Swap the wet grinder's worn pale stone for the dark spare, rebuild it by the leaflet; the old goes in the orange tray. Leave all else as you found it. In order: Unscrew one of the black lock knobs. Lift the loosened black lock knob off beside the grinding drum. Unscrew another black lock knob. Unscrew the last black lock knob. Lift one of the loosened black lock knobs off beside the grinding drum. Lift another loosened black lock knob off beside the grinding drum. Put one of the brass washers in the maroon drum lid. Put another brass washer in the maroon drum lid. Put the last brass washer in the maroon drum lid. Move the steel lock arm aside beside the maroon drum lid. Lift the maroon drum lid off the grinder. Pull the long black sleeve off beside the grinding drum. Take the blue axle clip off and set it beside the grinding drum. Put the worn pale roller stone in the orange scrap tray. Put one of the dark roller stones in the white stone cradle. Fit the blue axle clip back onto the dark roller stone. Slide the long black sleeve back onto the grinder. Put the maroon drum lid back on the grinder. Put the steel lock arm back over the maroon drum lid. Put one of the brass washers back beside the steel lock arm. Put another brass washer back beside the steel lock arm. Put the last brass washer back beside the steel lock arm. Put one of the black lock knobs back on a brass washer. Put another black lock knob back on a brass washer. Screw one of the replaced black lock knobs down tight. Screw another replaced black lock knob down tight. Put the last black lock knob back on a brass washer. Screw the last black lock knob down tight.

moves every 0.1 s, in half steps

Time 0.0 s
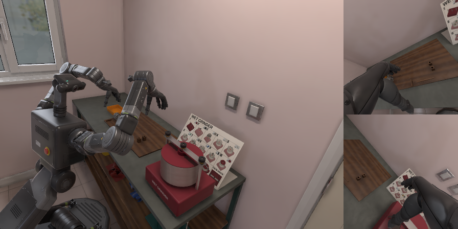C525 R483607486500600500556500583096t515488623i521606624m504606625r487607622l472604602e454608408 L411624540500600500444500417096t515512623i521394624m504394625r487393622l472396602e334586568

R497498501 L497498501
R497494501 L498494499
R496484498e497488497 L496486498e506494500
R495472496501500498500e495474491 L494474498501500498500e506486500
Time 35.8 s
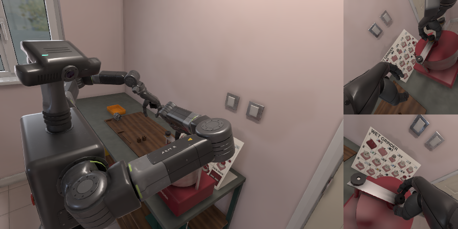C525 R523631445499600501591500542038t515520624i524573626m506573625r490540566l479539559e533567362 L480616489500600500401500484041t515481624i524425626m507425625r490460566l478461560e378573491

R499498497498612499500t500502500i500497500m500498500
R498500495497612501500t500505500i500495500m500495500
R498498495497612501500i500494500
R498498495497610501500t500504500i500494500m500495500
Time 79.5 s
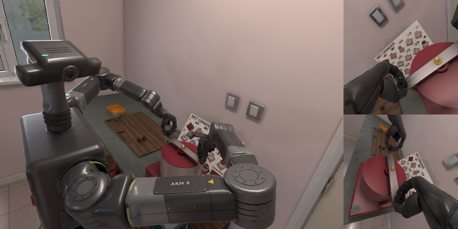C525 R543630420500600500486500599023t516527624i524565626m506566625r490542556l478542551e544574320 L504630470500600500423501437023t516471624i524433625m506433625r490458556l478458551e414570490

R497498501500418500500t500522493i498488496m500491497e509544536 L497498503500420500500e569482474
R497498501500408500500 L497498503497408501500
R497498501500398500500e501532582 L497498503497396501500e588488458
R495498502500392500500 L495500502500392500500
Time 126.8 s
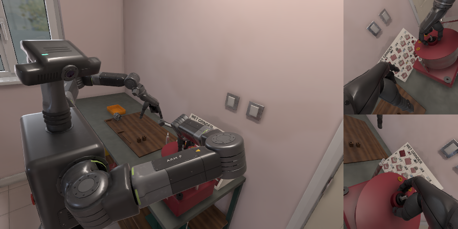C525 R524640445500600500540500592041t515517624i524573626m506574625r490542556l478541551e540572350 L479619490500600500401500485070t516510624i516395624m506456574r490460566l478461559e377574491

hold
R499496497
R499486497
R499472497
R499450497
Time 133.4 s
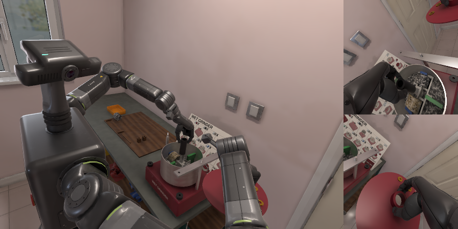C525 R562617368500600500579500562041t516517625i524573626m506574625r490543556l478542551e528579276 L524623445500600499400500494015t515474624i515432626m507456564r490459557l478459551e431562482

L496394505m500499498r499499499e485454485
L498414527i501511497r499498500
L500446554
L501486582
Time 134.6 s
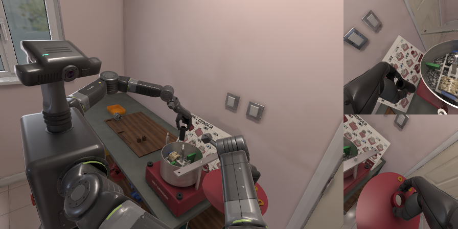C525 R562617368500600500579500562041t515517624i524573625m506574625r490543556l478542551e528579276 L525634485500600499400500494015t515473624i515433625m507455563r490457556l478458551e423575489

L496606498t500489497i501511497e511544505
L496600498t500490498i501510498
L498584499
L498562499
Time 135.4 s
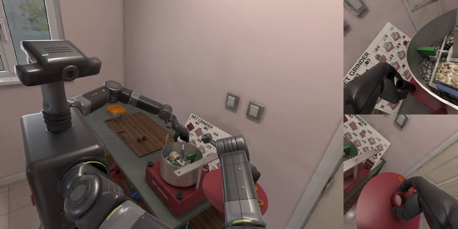C525 R562617368500600500579500562041t515517624i524573625m506574625r490543556l478542551e528579276 L525658485500600500400500495017t515475624i515432625m507455563r490457556l478458551e426587490

Lt500502500i500498500
Lt500502500i500498500
Lt500506500i500494500m500501502r500501501l500501501
Lt500507500i500493500m500501505r500501502l501503503
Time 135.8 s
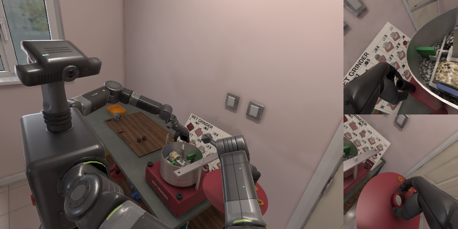C525 R562617368500600500579500562041t515517624i524573625m506574625r490543556l478542551e528579276 L525658485500600499400500496023t515479624i515427626m507455564r490458556l478459551e426588489

Lm500500506r500502506l500501504
Lm500500506r500501504l500501504
L496498500m500500506r500503504l500500506
Lm500501505r500502503
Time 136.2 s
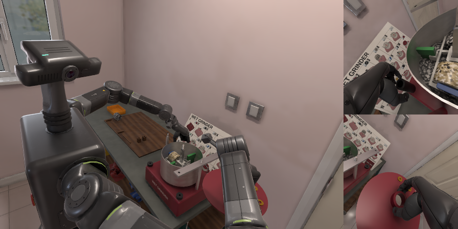C525 R562617368500600500579500562041t515517624i524573625m506574625r490543556l478542551e528579276 L525658485500600499400500495029t515484624i515423625m507456572r490460562l478461557e426588489

Lr500501503
L497498501
Lm500500501r500499502l501500501
L497488501t500499500i500501500
L497472501
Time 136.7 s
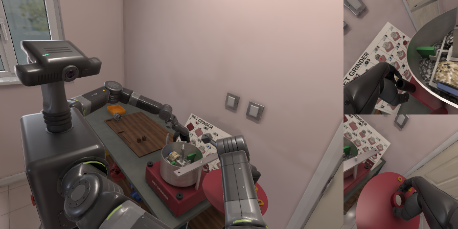C525 R562617368500600500579500562041t515517624i524573625m506574625r490543556l478542551e528579276 L525658485500600499400500496029t515484624i515423625m507456574r490460565l479461559e426587490

L496448500r500499501e494468500
L496424498
L498404499r500500501
L497396501
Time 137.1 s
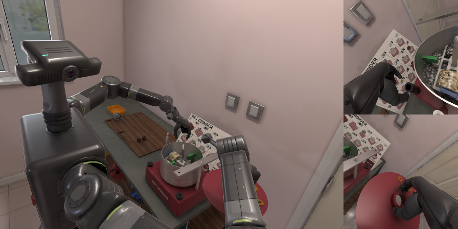C525 R562617368500600500579500562041t515517624i524573625m506574625r490543556l478542551e528579276 L525642485500600500400500495028t515483624i515424625m507456574r490460566l479461560e424580489

L496402500
L493414497500504500500e493464495
L490440492501524503500e500480496
L487468484504556506500
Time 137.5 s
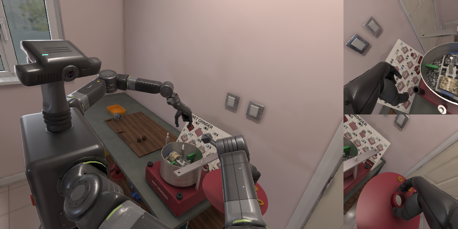C525 R562617368500600500579500562041t515517624i524573625m506574625r490543556l478542551e528579276 L524625484500600500400500503028t515483624i515424625m507456574r490460566l479461560e422573489

L484490476505578509500
L483498473507584509500
L484500472507586509500
L482500471505586509500e552512478
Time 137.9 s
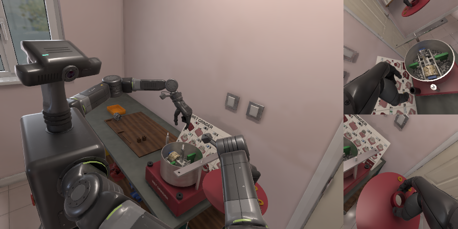C525 R562617368500600500579500562041t515517624i524573625m506574625r490543556l478542551e529579276 L522624479495600506415493553028t515483624i515424625m507456574r490460566l479461560e430579487

L479500472505586509500e554504473
L479500472507584509500e559504468
L482502471507584509500e561504462
L481502473507584509500e560498460
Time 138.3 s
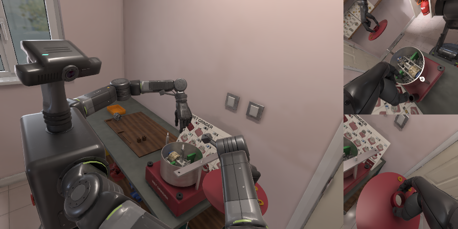C525 R562617368500600500579500562041t515517624i524573625m506574625r490543556l478542551e528579276 L518624472495599515473485595028t515483624i515424625m507456574r490460566l479461560e441580481

L478502474507584509500e555494460
L479500472507586509500e545496460
L478500474507584509500e541492463
L478502474507584509500
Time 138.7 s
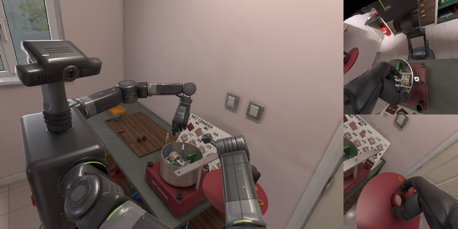C525 R562617368500600500579500562041t515517624i524573625m506574625r490543556l478542551e528579276 L514625467500598521537481591028t515483624i515424625m507456574r490460566l479461560e451579473

L480506475507580509500e529488471
L481512477505572509500e521480476
L486532486500550511500e521488476
L493564495492520514500e524524478
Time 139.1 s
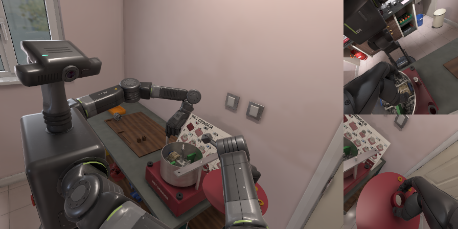C525 R562617368500600500579500562041t515517624i524573625m506574625r490543556l478542551e529579276 L511627462505597522576481562028t515483624i515424625m507456574r490460566l479461560e455576468

L500578500490502513500
L499572502491498511500
L497550501494498508500
L496522500
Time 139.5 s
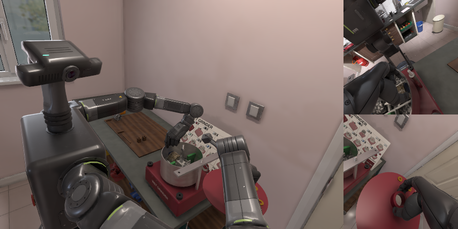C525 R562617368500600500579500562041t515517624i524573625m506574625r490543556l478542551e529579276 L511644462496599515580494560028t515483624i515424625m507456574r490460566l479461560e460586464

hold
hold
hold
L500516500
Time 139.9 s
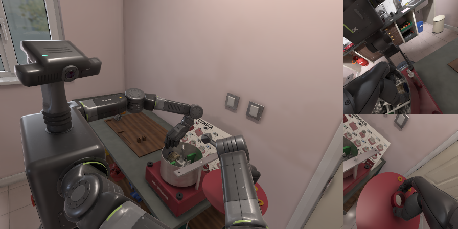C525 R562617368500600500579500562041t515517624i524573625m506574625r490543556l478542551e529579276 L511644462496599516579494560028t515483624i515424625m507456574r490460566l479461560e460587464

L500534500498498499500
L499540497
L497534497
L496528498
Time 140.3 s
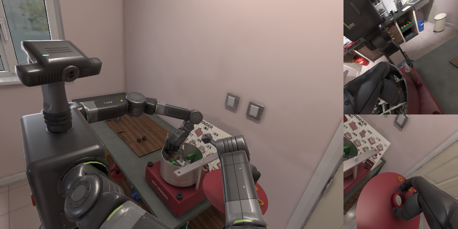C525 R562617368500600500579500562041t515517624i524573625m506574625r490543556l478542551e529579276 L511653461495599515579495561028t515483624i515424625m507456574r490460566l479461560e461592463

L496520500
L496510500
hold
hold
Lt500497500i500503500
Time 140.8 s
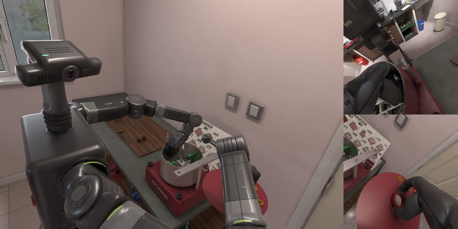C525 R562617368500600500579500562041t515517624i524573625m506574625r490543556l478542551e529579276 L511656461496599515579494561028t515483624i515424625m507456574r490460566l479461560e461594463

Lt500495500i500506500
Lt500495500
Lt500496500i500506500
Lt500496500i500506500
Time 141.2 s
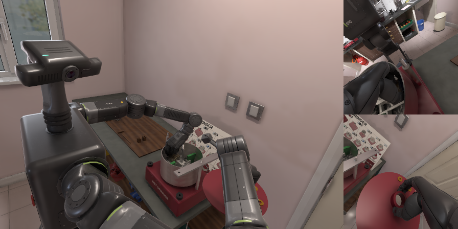C525 R562617368500600500579500562041t515517624i524573625m506574625r490543556l478542551e529579276 L511656461496599515579494561020t515478624i515430626m507456574r490460566l479461560e461593463

Lt500496500i500506500
Lt500495500i501500500
Lt501486496i503516495m500500499r500500499l500500499
Lt502471490i505531488m500500497r500500497l500500497
Lt504460482i507542479
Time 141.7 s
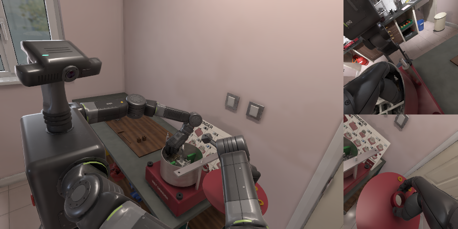C525 R562617368500600500579500562041t515517624i524573625m506574625r490543556l478542551e529579276 L511656461496599515579494561016t515475624i516432625m507456573r490460565l479461559e461593463

Lm500500497r500500497l501500497
Li507540480m500500497r500500497l501499498
Lm500500497l501499498
Lm500500497r500500497l500500498
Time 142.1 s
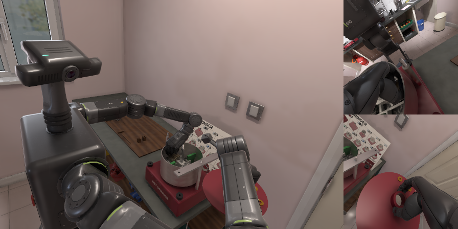C525 R562617368500600500579500562041t515517624i524573625m506574625r490543556l478542551e529579276 L511656461496599515579495561015t515474624i515433625m507456569r490460561l479460555e461594463

Lm500500497r500500497l500500498
hold
L496494500m500500497r500499497l500499498e503490497
L496490500
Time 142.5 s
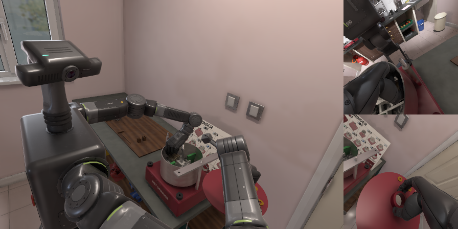C525 R562617368500600500579500562041t515517624i524573625m506574625r490543556l478542551e529579276 L511655461495599515579495561015t515474624i515432625m507456566r490460558l479460553e461593463

L497488501
L498490499t505461483m500499498r500499499l500499499
L498488499
L496486500
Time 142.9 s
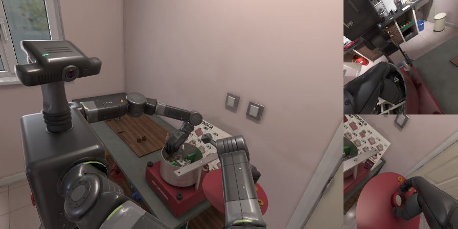C525 R562617368500600500579500562041t515517624i524573625m506574625r490543556l478542551e529579276 L511653461496599515579494561015t515474624i515432625m507455563r490459557l478459552e461591463

L496484500r499499499
L496480500
L496476500
L496468500
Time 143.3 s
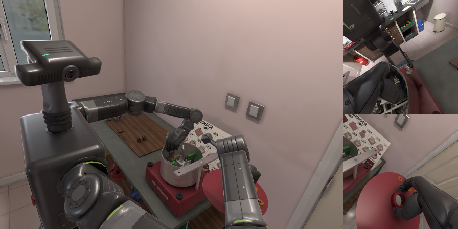C525 R562617368500600500579500562041t515517624i524573625m506574625r490543556l478542551e529579276 L511650461496599515579494561015t515474624i515432625m507455563r490458556l478458551e460589464

L496452498504500495500
L496436498507502492500
L494416500509502489500e484442513
L494406500509500489500e479436509
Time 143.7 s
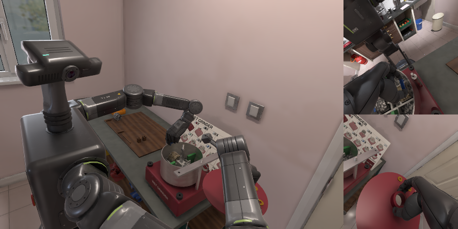C525 R562617368500600500579500562041t515517624i524573625m506574625r490543556l478542551e529579276 L511636461501598519579487560015t515474624i515432625m507455563r490458556l478458551e457580467

L492422499506486490500e481452509
L492450494503468493500
L489478491497442497500
L487494490494422500500e465502533
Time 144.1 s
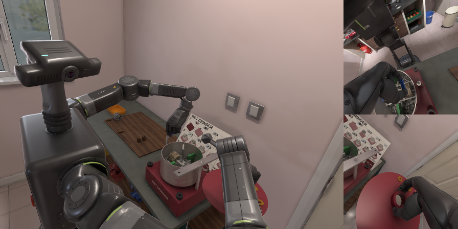C525 R562617368500600500579500562041t515517624i524573625m506574625r490543556l478542551e529579276 L510624460503597523567481572015t515474624i515432625m507455563r490458556l478458551e452574470

L485500489492414499500e455502542
L485500489492412499500e447500545
L484500487492412499500e435500547
L484500487492412499500e427496546
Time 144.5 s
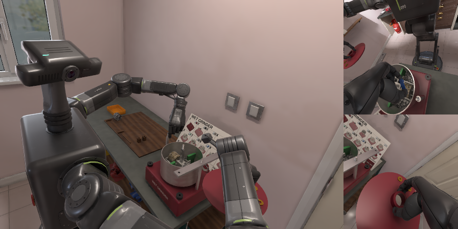C525 R562617368500600500579500562041t515517624i524573625m506574625r490543556l478542551e529579276 L507624458490598516509485598015t515474624i515432625m507455563r490458556l478458551e440573480

L483502489492414499500e425492541
L485502489492414499500e418488536
L483502489493412497500e419482529
L482502491493410497500e420474521
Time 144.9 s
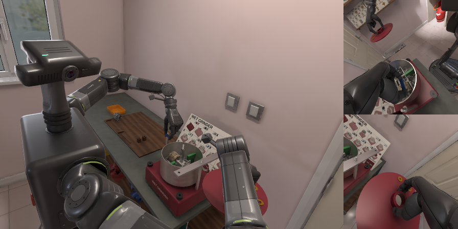C525 R562617368500600500579500562041t515517624i524573625m506574625r490543556l478542551e528579276 L504625454485599500440491579015t515474624i515432625m507455563r490458556l478458551e423570488

L480502490492412499500e426464511
L481500488494416500500e440450499
L483500489496420498500t506461482r500499500e456438486
L486500488498426499500e473414465
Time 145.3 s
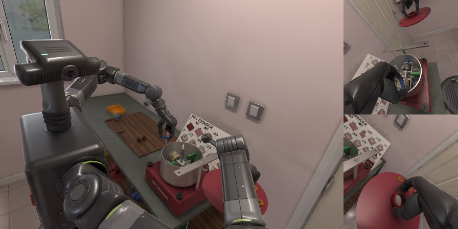C525 R562617368500600500579500562041t515517624i524573625m506574625r490543556l478542551e529579276 L501626451489599488406494534015t515474624i515432625m507455563r490458556l478458551e410559487

L487500490498432499500e491402449
L487498490500438500500
L487498490500442500500e512426444
L487502490500440500500e514460465
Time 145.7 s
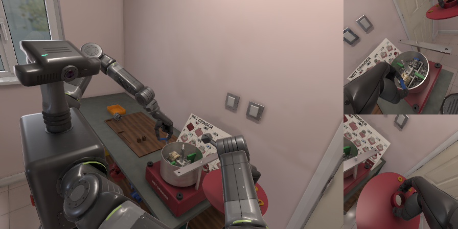C525 R562617368500600500579500562041t515517624i524573625m506574625r490543556l478542551e529579276 L498626448498599484402494480015t518474624i515432625m507455563r490457556l478458551e410540476

L486502492500436500500e515492489
L486500492500432500500e522512505
L485500489500424500500e536520506
L484500487500416500500t502462483l500500499
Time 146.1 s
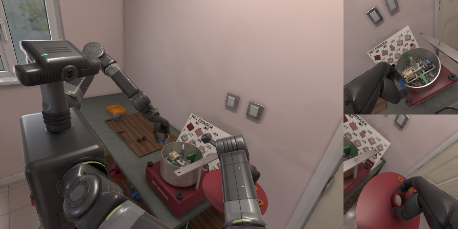C525 R562617368500600500579500562041t515517624i524573625m506574625r490543556l478542551e529579276 L496627446506599485425494434015t518474624i515432625m507455563r490457556l478458551e415541475

L485500485500414500500
L483502482499412502500
L483506482499410502500e575480438
L485512485499412502500e574494446
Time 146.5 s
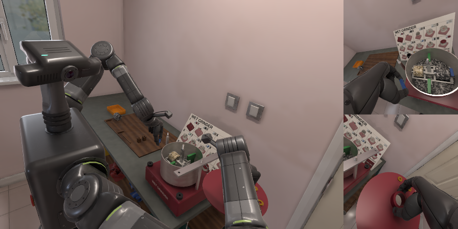C525 R562617368500600500579500562041t515517624i524573625m506574625r490543556l478542551e529579276 L493627443514599491481494402015t518474624i515432625m507455563r490457556l478458551e429537465

L489534491499440502500e564532487
L493562497499476502500e553566524
L496586500e550582531
L496602500t501462483e550602536
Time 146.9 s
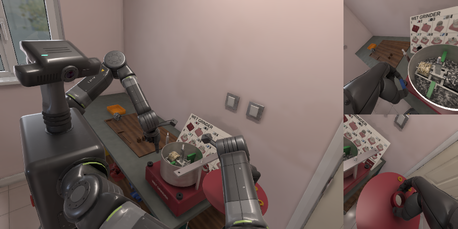C525 R562617368500600500579500562041t515517624i524573625m506574625r490543556l478542551e529579276 L492640442515599495508494401015t518474624i515432625m507455563r490457556l478458551e442549466

L496608498e544612535
L499606497e535618530
L499594497e521614528
L498574499e508602523
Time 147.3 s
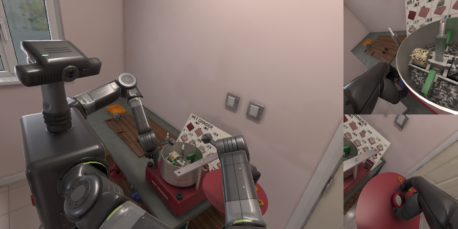C525 R562617368500600500579500562041t515517624i524573625m506574625r490543556l478542551e529579276 L492663441515599495508494400015t516474624i515432625m507455563r490457556l478458551e449574473

L496552500e499578517
L495532502t502467486i506536484e499546508
L497516501501500498500t500485496i502516496e502524501
Lt501500500i500499500e503504499
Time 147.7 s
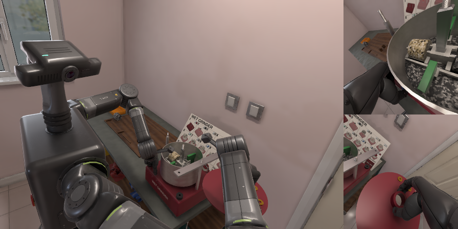C525 R562617368500600500579500562041t515517624i524573625m506574625r490543556l478542551e529579276 L492671442515599495508494400016t515475624i515432625m507455563r490457556l478458551e449586475

L498500499500502500500t501501500
Lt501501500i500498500
Lt500501500i500499500
Lt500504500i500496500m500500501
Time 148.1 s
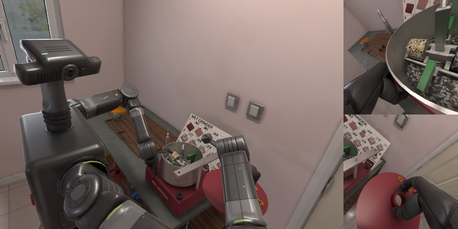C525 R562617368500600500579500562041t515517624i524573625m506574625r490543556l478542551e529578276 L492672442515599495507494400020t516477624i515429626m507455563r490457556l478458551e449586475

Lt499509500i500491500m500501505r500502504l500501501
Lt499507500i500493500m500500506r500501504l501502505
L496490500t499503500i500497500m500500506r500502507l501501504
L496480500i500501500m499500506l501501506
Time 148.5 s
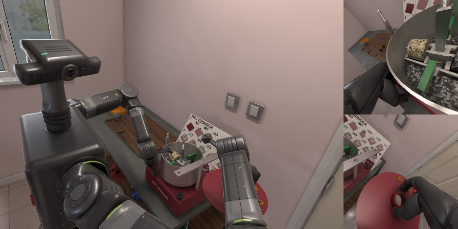C525 R562617368500600500579500562041t515517624i524573625m506574625r490543556l478542551e529578276 L492671442515599495507494400030t515484624i515422626m507456568r490459560l478460553e449585475

L497466501r500501505
L497452501t500499500m500501504r500500502l500501504
L497430501r500500502l500500502
L497408501e479442504
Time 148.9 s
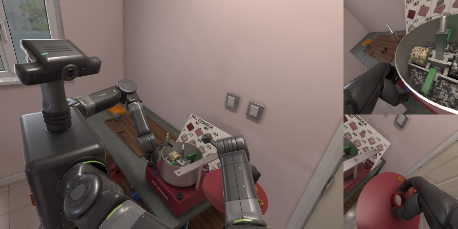C525 R562617368500600500579500562041t515517624i524573625m506574625r490543556l478542551e529578276 L492661442515599495507494400028t515483624i515423626m506457574r490460565l478461559e447579477

L497394501e472430504
L496390498e471434501
L503398503500504500500e472442499
L513414510501512503500
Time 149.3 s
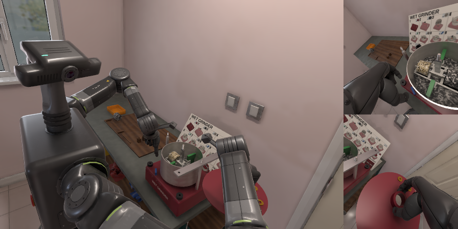C525 R562617368500600500579500562041t515517624i524573625m506574625r490543556l478542551e529579276 L492640442516599495507494400028t515483624i515423626m507457574r490460566l478461559e440565477

L531440519505532509500
L550470527511560515500
L564488535516578519500e490494503
L569498537516582519500e491498505
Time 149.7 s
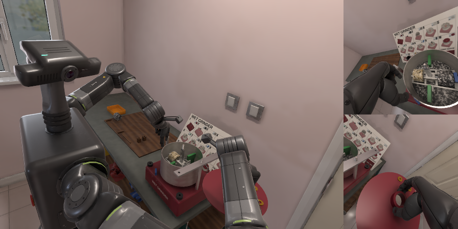C525 R562617368500600500579500562041t515517624i524573625m506574625r490543556l478542551e529579276 L501629446505600497474499403028t515483624i515423626m507457574r490460566l478461559e437561477

L565504535514582519500e495508507
L558512532514578519500e499516508
L540530523511556511500e504520506
L521548513505526504500e511528505
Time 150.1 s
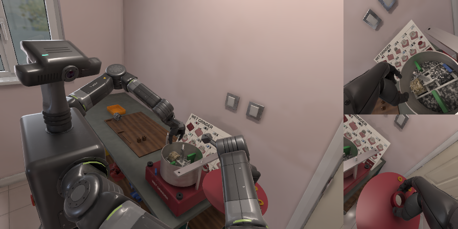C525 R562617368500600500579500562041t515517624i524573625m506574625r490543556l478542551e529579276 L515632454491599510423500436028t515483624i515423626m507457574r490460566l478461559e437564479

L507542505
L500518500
L496504498
hold
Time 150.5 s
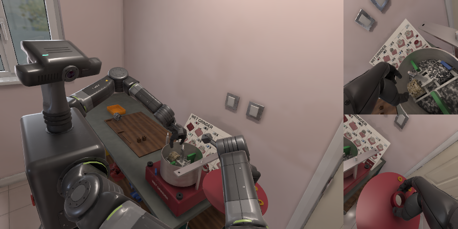C525 R562617368500600500579500562041t515517624i524573625m506574625r490543556l478542551e529579276 L516638455491599511421499439028t515483624i515423626m507457574r490460566l478461559e438567479

hold
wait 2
L497500501
hold
L497498501
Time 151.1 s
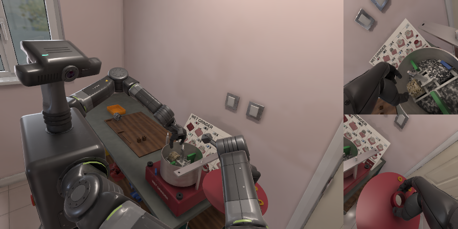C525 R562617368500600500579500562041t515517624i524573625m506574625r490543556l478542551e529579276 L516639455491599511421500439028t515483624i515423626m507457574r490460566l478461559e438567479

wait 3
Lt500504501i501495501m499500505
Lt500513501i503485501m498494524
Lt500523500i505477500m498470544
Lt500524498i505480499m501446544
